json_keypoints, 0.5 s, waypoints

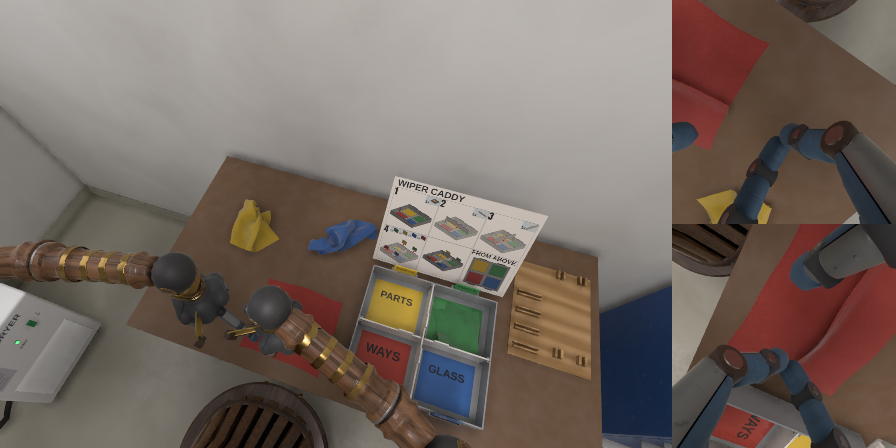R 392 -86 146, 0 0 -100, 97 -25 0, 0, tips 0 -8 178, 131 0 169, 0 8 179, -132 0 169. L 395 120 145, 0 1 -100, -97 24 1, 0, tips 0 8 178, 131 0 168, 0 -8 178, -131 0 168. Base. Camera 257 -259 1090, 45 15 -88, 31 -95 0
{"right": {"points": [391.9, -86.0, 266.0, 382.6, -83.6, 145.9, 402.0, -88.6, 146.0], "thumb": [0.0, -8.1, 178.0], "index": [130.8, -0.2, 169.0], "middle": [0.5, 8.2, 178.5], "ring": [-131.6, -0.1, 168.8]}, "left": {"points": [395.8, 119.8, 265.1, 385.5, 122.9, 145.2, 404.9, 118.1, 145.1], "thumb": [0.0, 8.5, 178.2], "index": [131.4, 0.0, 168.2], "middle": [-0.2, -7.8, 178.4], "ring": [-131.4, 0.0, 168.3]}, "base": [0.0, 0.0, 0.000]}

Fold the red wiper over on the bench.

{"right": {"points": [400.9, -100.2, 259.2, 380.1, -94.7, 139.1, 422.5, -105.6, 139.3], "thumb": [0.0, -25.2, 178.7], "index": [144.4, -0.2, 158.7], "middle": [0.4, 24.6, 179.3], "ring": [-143.7, -0.1, 158.7]}, "left": {"points": [404.8, 107.0, 256.5, 382.8, 113.0, 136.7, 425.5, 102.5, 136.4], "thumb": [0.0, 25.7, 179.1], "index": [142.4, 0.0, 161.2], "middle": [-0.2, -25.1, 179.2], "ring": [-142.4, 0.0, 161.2]}, "base": [0.0, -0.1, 0.000]}
